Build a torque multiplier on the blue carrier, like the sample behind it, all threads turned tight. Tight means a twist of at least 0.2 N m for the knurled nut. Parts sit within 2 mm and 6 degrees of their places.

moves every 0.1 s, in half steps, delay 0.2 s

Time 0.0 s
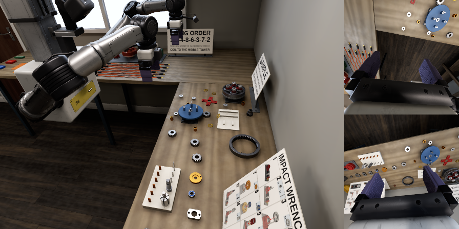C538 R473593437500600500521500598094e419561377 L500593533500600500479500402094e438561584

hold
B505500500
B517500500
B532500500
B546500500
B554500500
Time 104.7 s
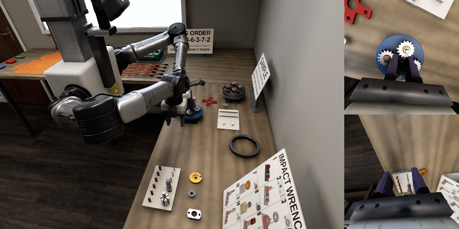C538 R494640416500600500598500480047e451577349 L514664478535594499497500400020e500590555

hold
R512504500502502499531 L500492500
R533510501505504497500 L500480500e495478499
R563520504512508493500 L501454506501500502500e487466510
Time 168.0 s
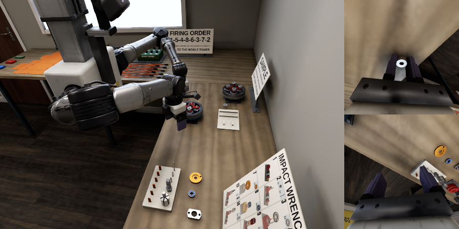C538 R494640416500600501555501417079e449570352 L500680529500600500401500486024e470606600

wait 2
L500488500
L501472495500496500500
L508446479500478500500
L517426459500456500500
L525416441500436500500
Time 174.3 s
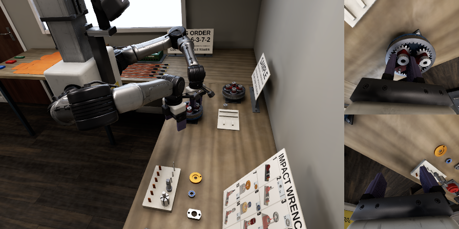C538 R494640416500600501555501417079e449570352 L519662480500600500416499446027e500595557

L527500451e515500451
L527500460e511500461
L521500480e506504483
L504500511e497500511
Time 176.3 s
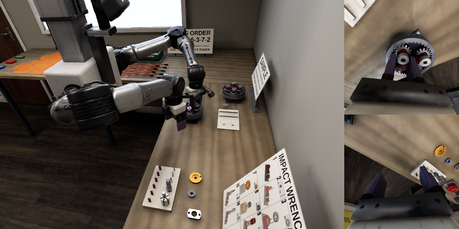C538 R494640416500600501555501417079e449570352 L519662480500600500416499446027e500594557

L527500451
L527500460
L521500480
L504500511
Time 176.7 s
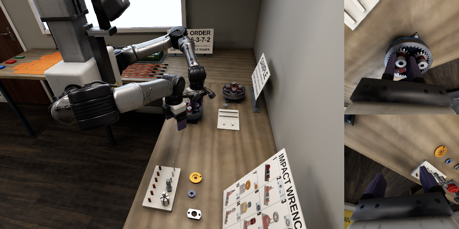C538 R494640416500600501555501417079e449570352 L521662475500600500416500445027e502595552

L490500534
L485500530
L491500512
L497500502
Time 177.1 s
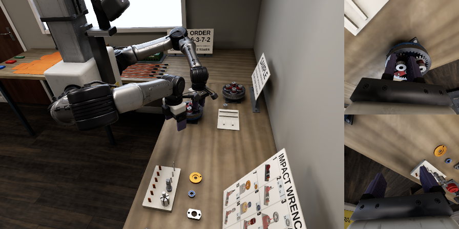C538 R494640415500600500555501417079e449570352 L522662475499600500416499446027e502595552

hold
hold
hold
L505500504e498492501
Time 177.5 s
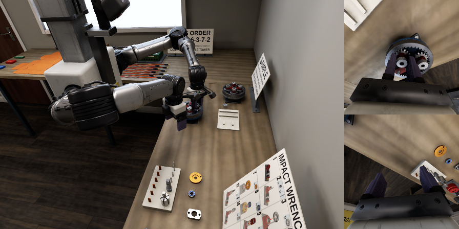C538 R494640416500600501555501417079e449570352 L521662477500600500416500445027e501595554

L507500508
L493500520
L480500533
L481500519
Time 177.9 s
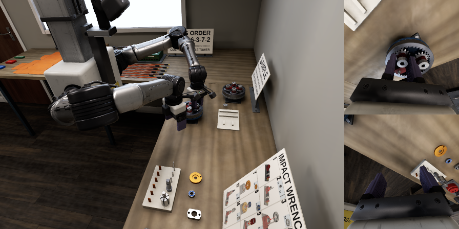C538 R494640416500600501555501417079e449570352 L521662477499600500416499446028e501594554

L494498490
L512498462
L527500451
L529500459
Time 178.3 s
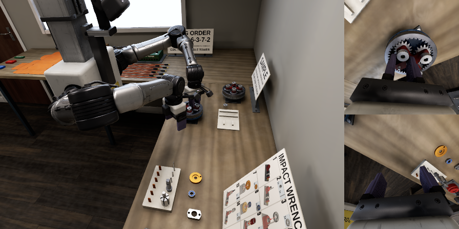C538 R494640416500600501555501417079e449570352 L518662480500600500416500445027e500594556

L523500479
L504500511
L486500539
L473500549e484490547
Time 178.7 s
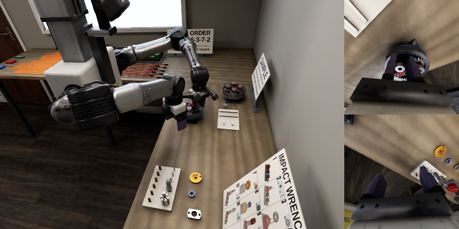C538 R494640416500600500555501417079e449570352 L524662473499600500416500445027e503595549

L471500545
L481500519
L494500490
L512498462
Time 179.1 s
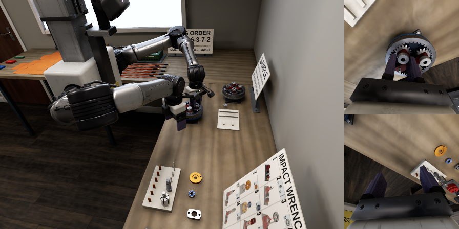C538 R494640416500600501555501417079e449570352 L519662480500600500416499446027e500594557

L527498451
L528500457
L523500479
L504500511
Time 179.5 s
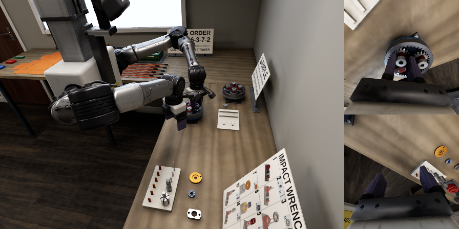C538 R494640416500600501555501417079e449570352 L521662476500600500416500445027e502595552

L488500538
L473500549
L471500545e484490543
L482500520
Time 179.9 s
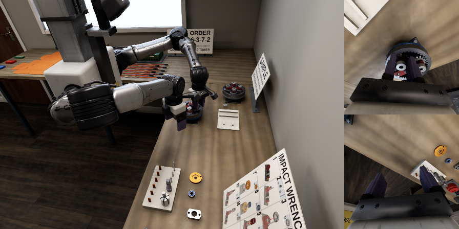C538 R494640416500600500555501417079e449570352 L522662475499600500416499446028e502595552

L494498490
L511500463
L523500453
L515500475
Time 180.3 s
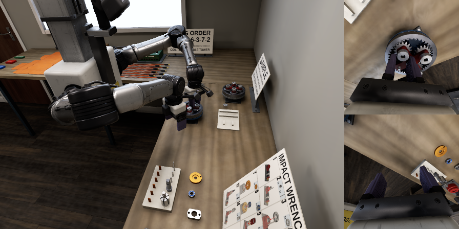C538 R494640416500600501555501417079e449570352 L518662480500600500416500445027e500594556

L500500504497502499486
L495500515497504499500
L496500509498506501500
L500500500500506500500
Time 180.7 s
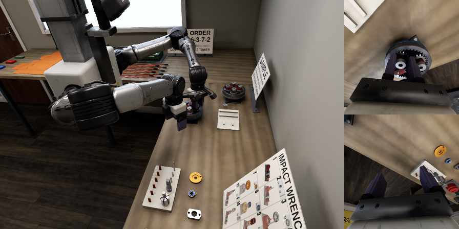C538 R494640416500600500555501417079e449570352 L521662476500600500416500445027e502595552

hold
hold
hold
hold
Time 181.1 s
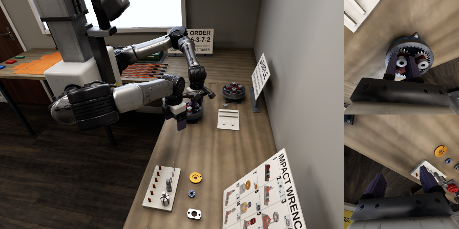C538 R494640416500600501555501417079e449570352 L521662477500600500414500448024e501595554

L502500499500550500500
L502500499500598500500e501506502
L500500500500618500500
L501500502500622500500e500502500
L501500502500624500500
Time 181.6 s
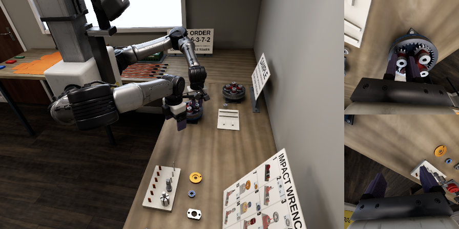C538 R494640416500600501555501417079e449570352 L521662477500600500400500490024e502596554

L500500500500622500500
L500500500500624500500e501508502
L500500500500616500500
L500500500500574500500
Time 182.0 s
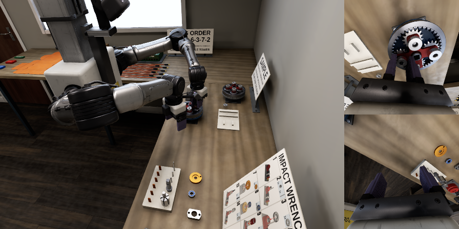C538 R494640416500600501555501417079e449570352 L521662477500600500430500571024e502598554

hold
L498500501500506500500
hold
L498500501500502500510
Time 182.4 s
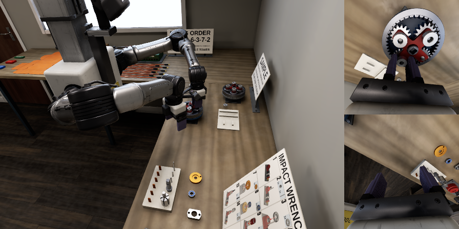C538 R494640416500600501555501417079e449570352 L521662477500600500467500594024e502599554

L498500501500500500505
hold
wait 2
L500500500
L502498499
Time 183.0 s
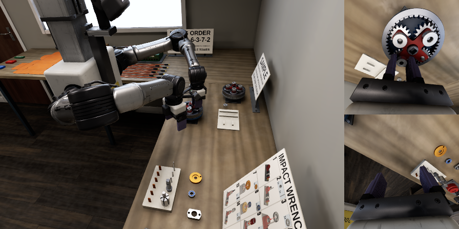C538 R494640416500600501555501417079e449570352 L521662477500600500467500594029e502599554

L505488501500496500500
L517476509500486500500
L547468523500458500500
L575466536500430500504e493482511
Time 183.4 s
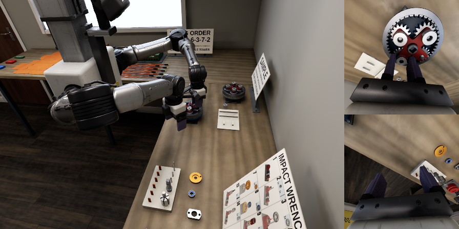C538 R494640416500600501555501417079e449570352 L522660477500600500465500594029e502598554

L595474546500412500500e495488508
L603488550500406500500e498494501
L601510551500408500500
L597528549500412500500
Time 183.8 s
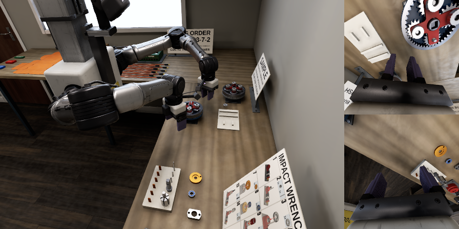C538 R494640416500600501555501417079e449570352 L538654485499600500422500563032e501595556

L590558544502418499500
L577576538502428499500
L552572525502450499500e509536476
L530552515500472500500
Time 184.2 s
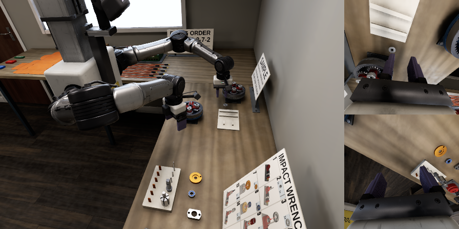C538 R494640416500600501555501417079e449570352 L558662495499600500400499505033e502600553

L514528503
hold
L499500498501500497500
hold
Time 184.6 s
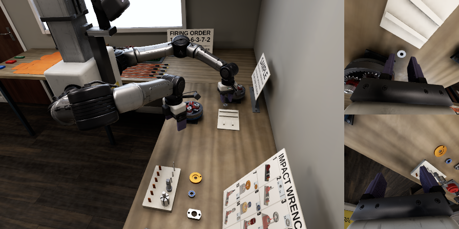C538 R494640416500600501555501417079e449570352 L564672498499600500401499486033e504606549

L500500500500500500500
hold
hold
L500512500
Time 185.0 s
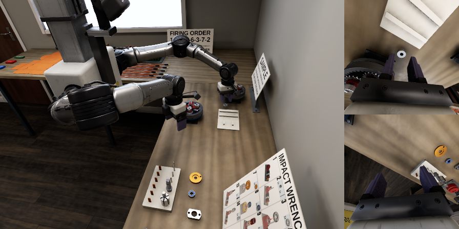C538 R494640416500600501555501417079e449570352 L564671498499600500401499486033e504606550

L500524500
L500534500499500498500
L500536500
L500530500
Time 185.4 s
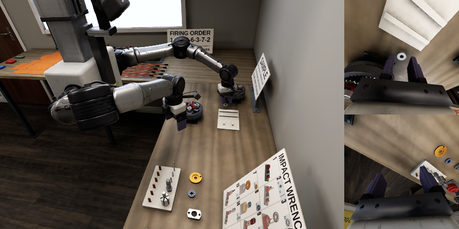C538 R494640416500600501555501417079e449570352 L564675498500600500401499486033e504608549

L500516500
L500506500
hold
L500502500500500500481
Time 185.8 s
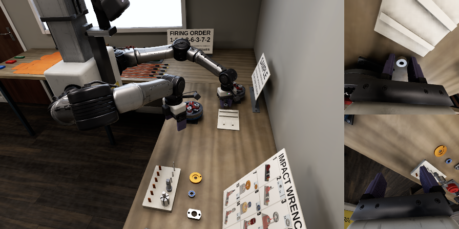C538 R494640416500600501555501417079e449570352 L564680498500600499401500486033e504611549

hold
hold
hold
hold
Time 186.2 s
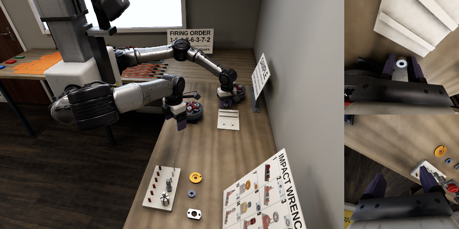C538 R494640416500600501555501417079e449570352 L564680498500600499401500486033e504611549

hold
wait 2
L500486500
L497474499500496500500
L481464495500478500500e495468515
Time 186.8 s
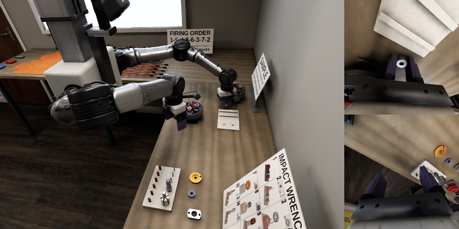C538 R494640416500600501555501417079e449570352 L564680498500600499401500486023e504611549

L460462491500454500500
L441462487500432500500
L426468486501418502500
L421470485501410502500e485462530
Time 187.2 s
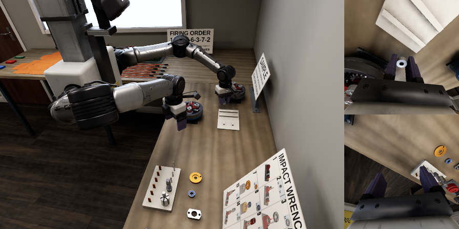C538 R494640416500600501555501417079e449569352 L560673497501600499405501469023e503606552

L422470484499410503500e485460525
L422468484498410501500e486462520
L421468482500408500500e487464517
L421470482501408502500e488466514
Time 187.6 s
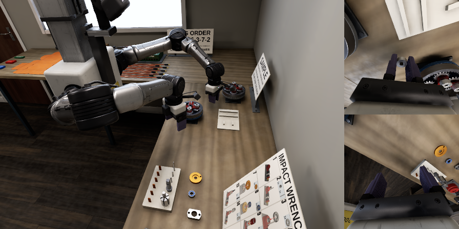C538 R494640416500600501555501417079e449570352 L544667494501600500441500419023e500598559

L421470482499408503500e487464510
L422470484498410501500
L425472484500414500500
L443482487501432502500
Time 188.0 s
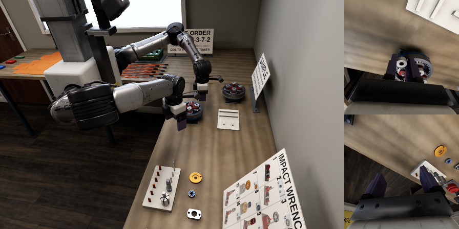C538 R494640416500600501555501417079e449570352 L527660490501600500505500400023e497590562

L463492489499454503500
L484500496498478501500
L495502499
hold
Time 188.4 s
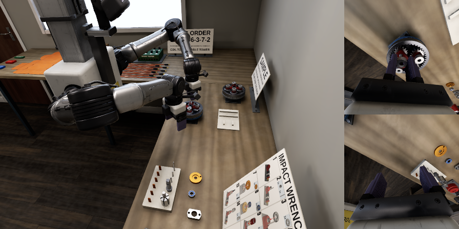C538 R494640416500600501555501417079e449570352 L515656487500600500552500414023e496586563

L500502500
hold
hold
L500506500502498499500
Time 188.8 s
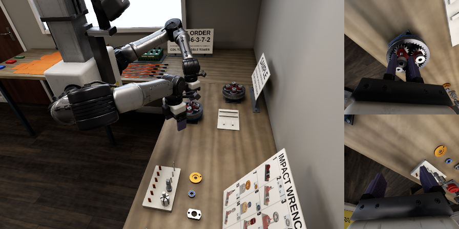C538 R494640416500600501555501417079e449570352 L514657487500600500554500416023e496586563

L502512499
L502518499
L501518502
L500514500
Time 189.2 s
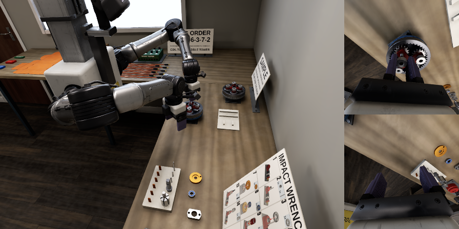C538 R494640416500600501555501417079e449570352 L514658487500600501555500416023e496586562

L500508500499508498500
L500504500499544498500e500500500
L500502500500582500500
L500502500500602500500
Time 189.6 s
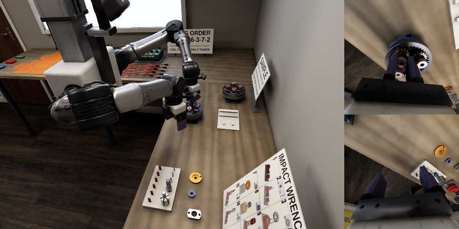C538 R494640416500600501555501417079e449570352 L514661487501600501553500415023e497588562

L500502500500606500500e500510504
L500502500500606500500
L500502500500606500500e500508504
L500502500500606500500
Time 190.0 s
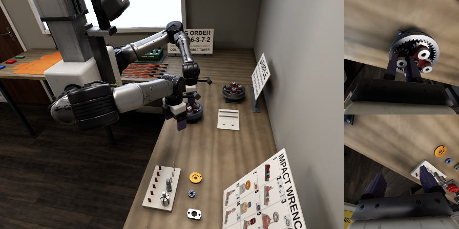C538 R494640416500600501555501417079e449570352 L514661487501600500488500401023e497589563

L500502500500600500500
L500498500500564500500e499502503
L500496500
L500494500500504500500
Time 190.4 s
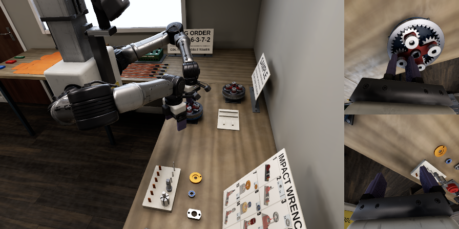C538 R494640416500600501555501417079e449570352 L514661487501600499423500437023e497592564

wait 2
L500496500
L500498500500500500510
L500498500500500500503
L501500502
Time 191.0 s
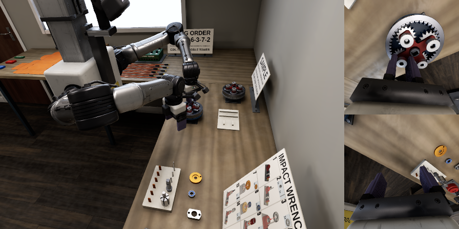C538 R494640416500600501555501417079e449570352 L514661487501600499416500445023e497591564

L505504504
L506508510501500502500
L492506521
L480504533
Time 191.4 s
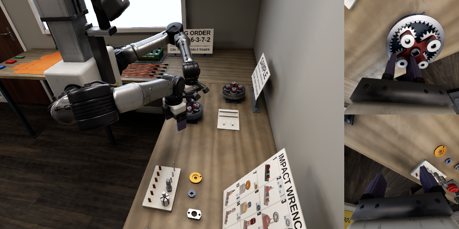C538 R494640416500600501555501417079e449570352 L514661487500600499416500445027e497591564

L482502520
L493502492
L512500462
L527500451
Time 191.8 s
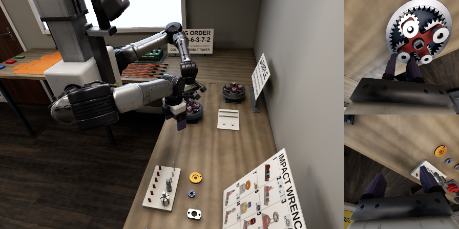C538 R494640416500600501555501417079e449570352 L511662491500600499416500445026e495592568

L527500460500500500500
L521500480e509498476
L504500511e495494508
L488500538
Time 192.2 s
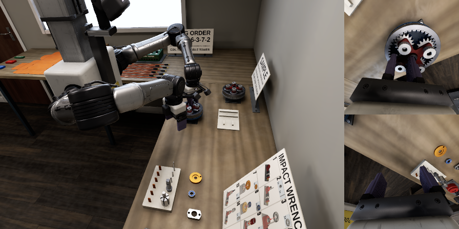C538 R494640416500600500555501417079e449570352 L516662483500600500417500445026e499592560

L475500548
L471500545
L482500520
L495500491
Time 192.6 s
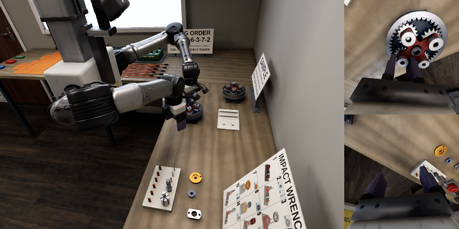C538 R494640416500600501555501417079e449570352 L514662488500600499417500445027e496592565

L512500462
L527500451
L527500460
L521500480
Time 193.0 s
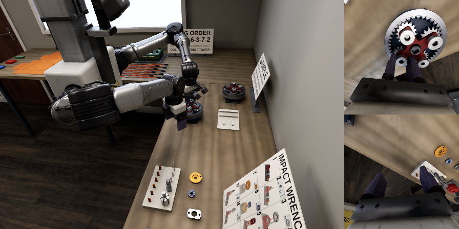C538 R494640416500600501555501417079e449570352 L514662487500600500417500445027e497592564

L504500511e496498509
L488500538e484494535
L473500549e478494546
L471500545
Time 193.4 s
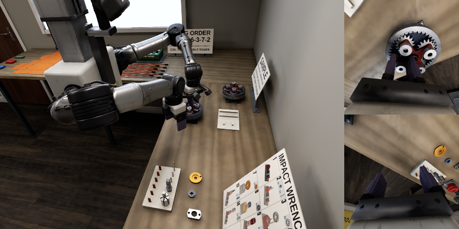C538 R494640415500600500555501417079e449570352 L516662485500600500417500445028e499592560

L482500520
L494500490
L512500462
L527500451
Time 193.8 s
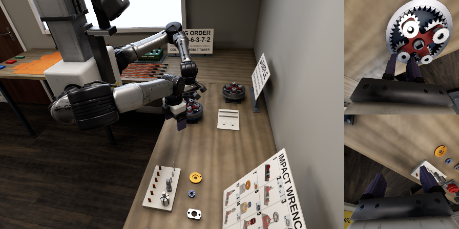C538 R494640416500600501555501417079e449570352 L511662491500600500417500445026e495592568

L527500460
L521500480
L504500511
L488500538
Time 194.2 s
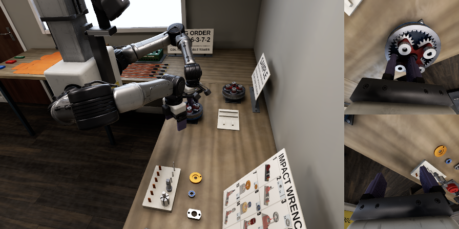C538 R494640416500600500555501417079e449570352 L517662483500600500417500445026e499592560

L475500548
L471500545e478494541
L482498520
L494498490
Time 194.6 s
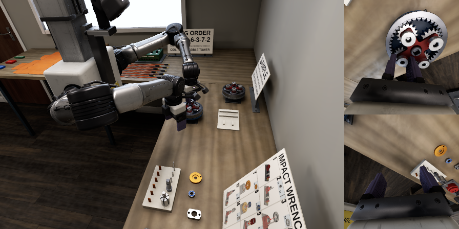C538 R494640416500600501555501417079e449570352 L513662489500600499416500445027e496592565

L512500462
L527502451
L527500460
L521500480
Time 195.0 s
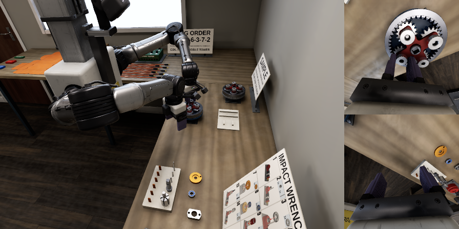C538 R494640416500600501555501417079e449570352 L514662487500600500417500445027e496592564

L504500511
L490500534
L485500530
L489500513
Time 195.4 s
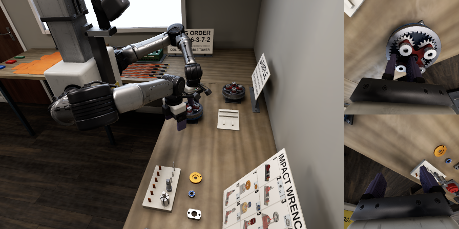C538 R494640415500600500555501417079e449570352 L516662485500600499417500445027e498592560

hold
hold
hold
L504500502
